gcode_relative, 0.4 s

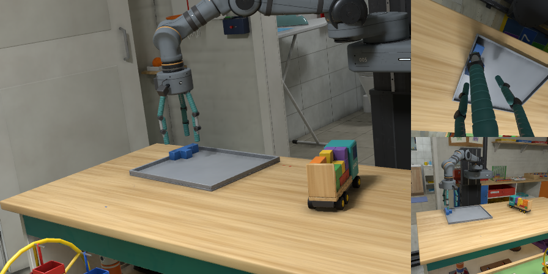R 548 -410 69, -2 0 -100, -89 46 1, 89. Base. Camera 1923 986 533, -70 -67 -23, -66 74 -12

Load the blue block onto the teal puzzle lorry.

G91 G1 X-7.7 Y-18.0 Z-9.4 A0.2 B-0.3 C-5.7 S88.5
